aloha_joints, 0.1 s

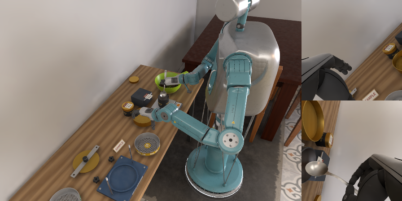R joints 20 18 -68 111 -49 -86 22, 426 -98 196, 57 -60 -55, 81 53 26, 0, tips 18 37 106, 19 55 109, 6 42 71. L joints -3 60 -4 119 50 -43 10, 452 329 248, 28 -10 -95, -90 32 -30, 96, tips 15 12 123, 21 -106 124, 4 -106 125. Torso joints 442. Base. Camera 189 1081 1076, 21 -73 -65, -97 -23 -6
[-0.053, 1.040, -0.063, 2.080, 0.878, -0.744, 0.183, 1.00, 0.015, 0.012, 0.123, 0.021, -0.106, 0.124, 0.004, -0.106, 0.125, 0.354, 0.308, -1.195, 1.943, -0.851, -1.494, 0.382, 0.00, 0.018, 0.037, 0.106, 0.019, 0.055, 0.109, 0.006, 0.042, 0.071, 0.442, 0.000, 0.000, 0.000]

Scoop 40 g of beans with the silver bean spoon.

[-0.055, 1.041, -0.062, 2.078, 0.879, -0.742, 0.182, 1.00, 0.015, 0.012, 0.123, 0.021, -0.106, 0.124, 0.004, -0.106, 0.125, 0.344, 0.372, -1.039, 2.054, -0.589, -1.452, 0.437, 0.00, 0.019, 0.040, 0.104, 0.019, 0.052, 0.107, 0.006, 0.042, 0.072, 0.442, 0.000, 0.000, 0.000]
